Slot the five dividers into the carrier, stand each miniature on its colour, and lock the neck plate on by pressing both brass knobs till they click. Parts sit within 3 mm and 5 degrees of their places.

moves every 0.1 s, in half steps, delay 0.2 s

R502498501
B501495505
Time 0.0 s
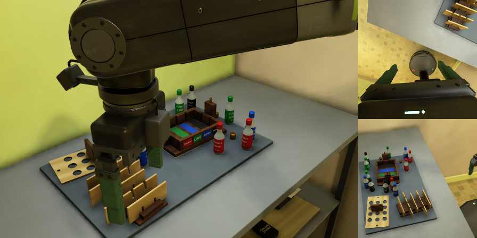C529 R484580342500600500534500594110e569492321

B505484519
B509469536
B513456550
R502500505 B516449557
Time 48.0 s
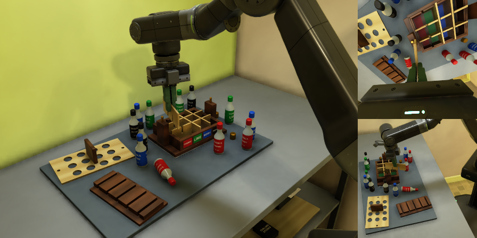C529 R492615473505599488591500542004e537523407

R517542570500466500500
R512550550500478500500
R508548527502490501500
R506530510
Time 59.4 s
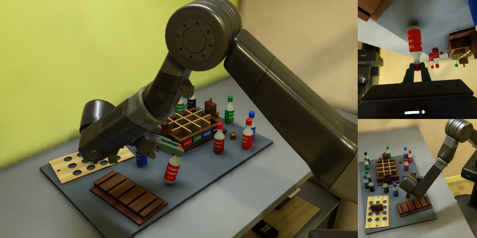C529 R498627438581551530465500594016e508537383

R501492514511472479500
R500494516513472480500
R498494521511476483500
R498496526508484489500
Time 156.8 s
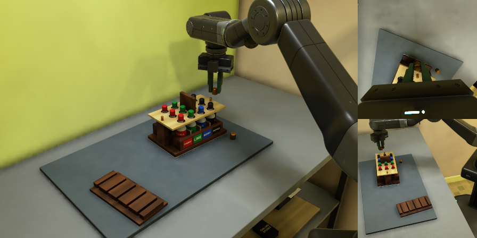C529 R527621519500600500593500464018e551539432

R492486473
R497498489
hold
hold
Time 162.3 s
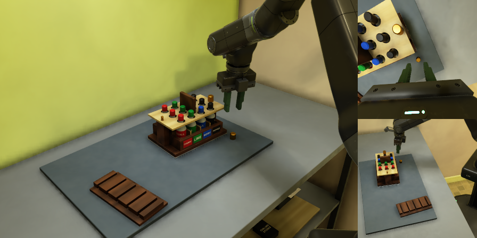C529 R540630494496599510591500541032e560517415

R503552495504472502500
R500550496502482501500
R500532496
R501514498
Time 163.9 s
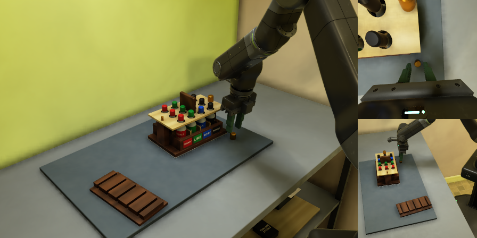C529 R541646492491599511578500563032e558523421

R501514498
hold
hold
R501498498500500500468
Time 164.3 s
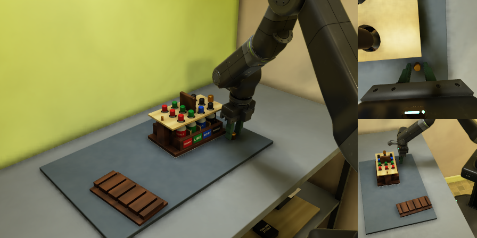C529 R541652493491599511578500563032e557525424

hold
hold
hold
hold
hold
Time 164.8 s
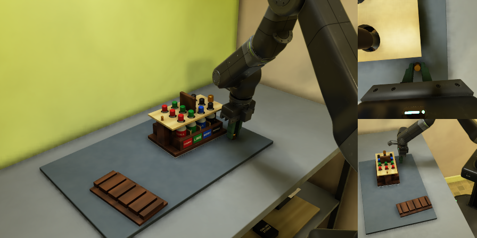C529 R541652493491599511578500563019e557525424

R499480497
R499456497
R496426495
R491406495
R482396495
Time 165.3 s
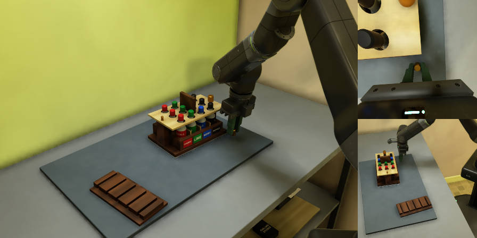C529 R541646492491599511578500563019e558523422

R474396493
R460400490
R446408487
R428426482
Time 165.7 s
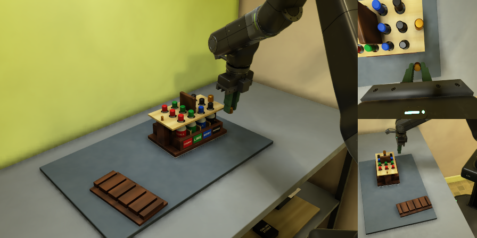C529 R535621491491599511578500563019e561512410

R416444480
R405464479
R400482476
R398496475
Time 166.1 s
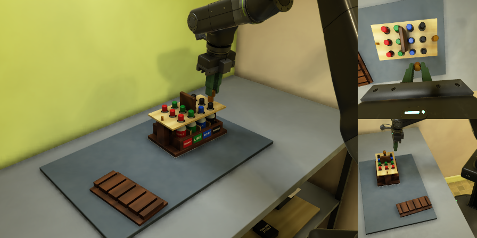C529 R517608488492599511578500563019e555511404

R398504475
R400514476
R406526477
R432534484
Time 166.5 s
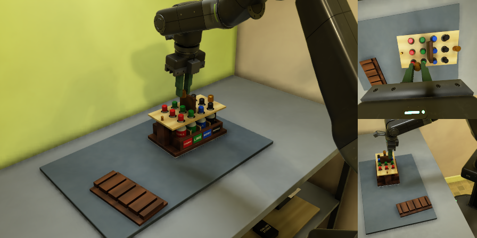C529 R495610483492599511578500563019e544516403

R460536490
R485524494
R497510496
hold
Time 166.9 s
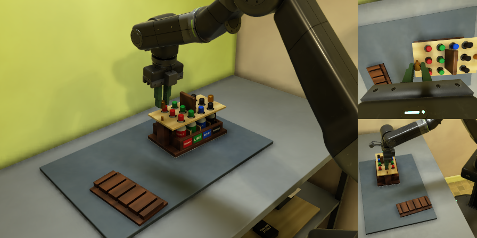C529 R484616481492599511578500563019e537520404

hold
hold
R502498496
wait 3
R503512499
R503526499
R501528498
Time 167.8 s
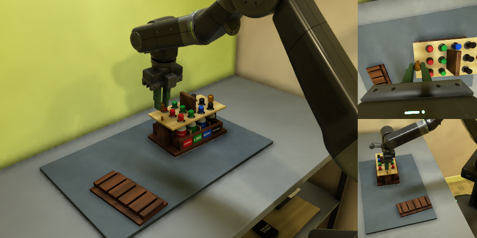C529 R484617481491599511578500563019e537521405

R501520498
R502516496
R504512497
R501510498
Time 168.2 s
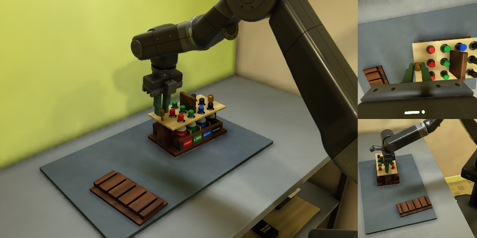C529 R484623481491599511578500563019e535523406

R501506498
hold
hold
hold
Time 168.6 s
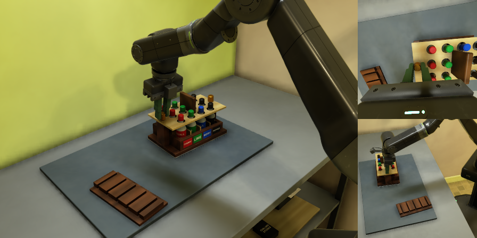C529 R484625481491599511578500563019e535524406

R501500498
R501506498
R501512498
R501514498
R501522498
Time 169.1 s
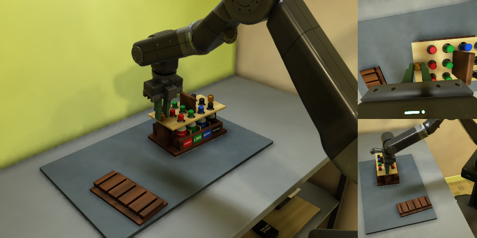C529 R484626481491599511578500563019e535524406

R501528498
R501532498
R501536498
hold
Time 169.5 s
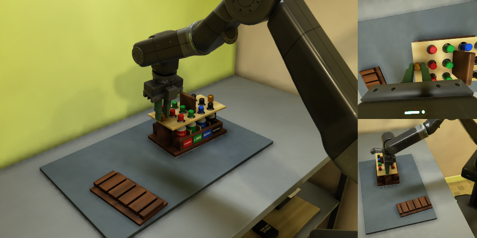C529 R484626481491599512578500563019e534525407

hold
R501520498
R501504498
R501498498
R501492498
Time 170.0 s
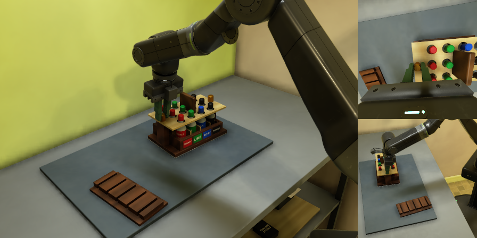C529 R484626481491599511578500563019e535524406

hold
hold
hold
R501496498500500500510
